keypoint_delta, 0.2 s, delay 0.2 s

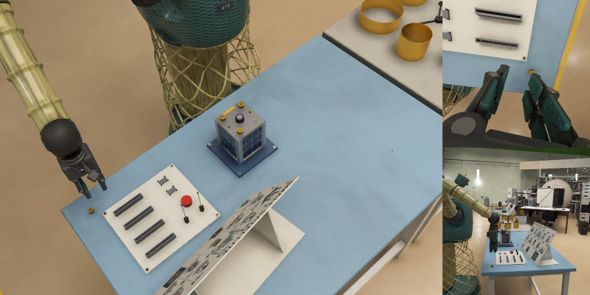R -443 1050 624, 0 100 1, -86 1 -50, 34. Base. Camera 2056, -7 82 57, 100 8 0

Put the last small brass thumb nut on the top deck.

R457554477489500511508500487 B500500500
